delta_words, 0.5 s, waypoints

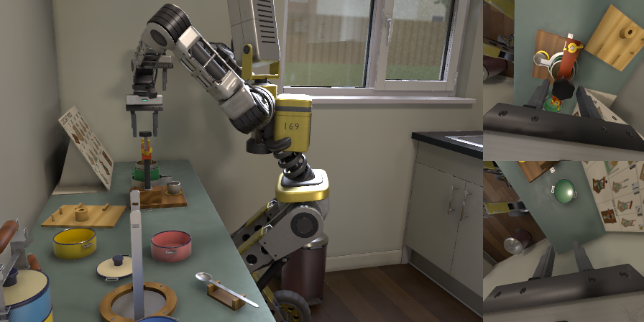R -320 122 1594, 0 100 0, -100 0 2, 36. L -300 242 1273, 0 100 0, -96 0 -28, 52. Base. Camera 465, 1 25 97, 100 -3 0

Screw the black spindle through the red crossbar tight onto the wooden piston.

R right 0 L right 0 tipaway 0 close 25 B500500500
